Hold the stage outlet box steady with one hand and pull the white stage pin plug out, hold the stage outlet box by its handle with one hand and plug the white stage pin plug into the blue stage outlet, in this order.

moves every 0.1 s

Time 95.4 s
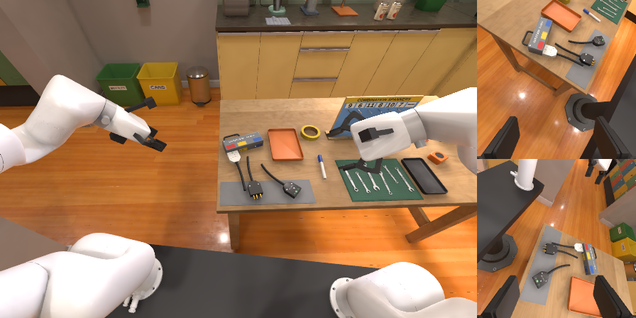C551 R560607345424564511476456587089e597559232 L428621369556580520555482418089e404556252

hold
R493505505498504500500 L505503507
R482512512496510500500 L513508519501502501500
R468523521493518500500 L524516533502503502500
R459530529491525500483 L532521544503504503460
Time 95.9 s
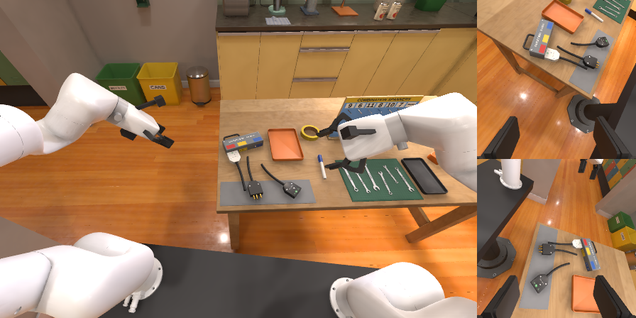C551 R552612350426565518490462592089e595558233 L434625378555581520553484417087e405553259

R454535533490529499500 L538524550504504504460
R453537535490530499500 L539526552505505504460
R453537534490530499500 L539527551505505503460
R452539535490531500500 L538528552505504503477
R453539534490530499500 L539529551504504503500
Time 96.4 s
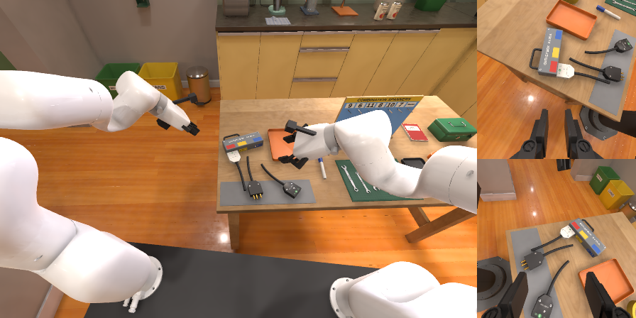C551 R532628365438570536529478593072e588552247 L449636400553583520547491412021e414549288

R454539535490531499500 L540529551505504504500
R457538533491529499500 L538529547504504503500
R463534528492525499500 L532526539504503503500
R468530525494523499500 L529523535504503502500
R472528524494520500500 L526523531503503502500
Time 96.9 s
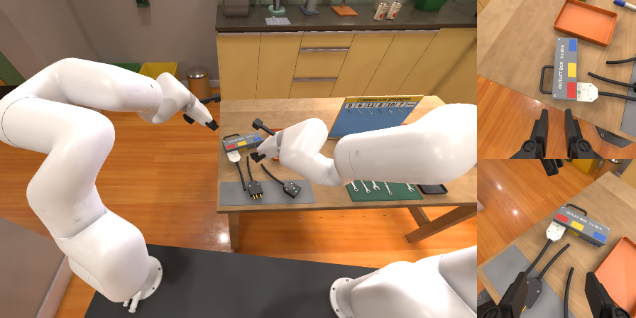C551 R512646381460579547569491572072e574550273 L467650422549584521541499409021e427556311

R474526521495518501500 L524522528503502502500
R476524521495517501500e472511529 L521520526503502502500
R477526520494517500500e462514522 L522522524503502502500
R476530522494519499500 L525527526503503502500
R478534525494521499500 L527532527503503502500
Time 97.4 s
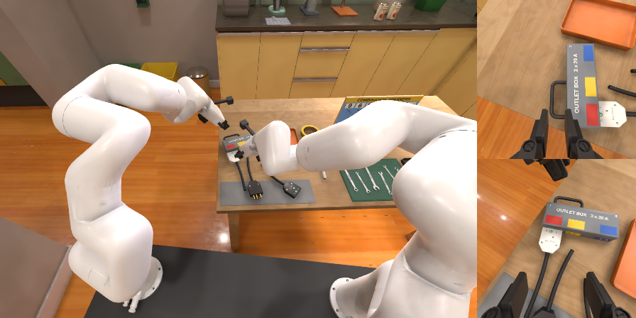C551 R502658390472583548585498552072e558556287 L477659433548585523538504407021e434566325

R483533522494518499500 L524532520503503502500
R489525517496514500500 L517524513
R496513510 L508512507502500501500
R498506503
L500500500501500500500
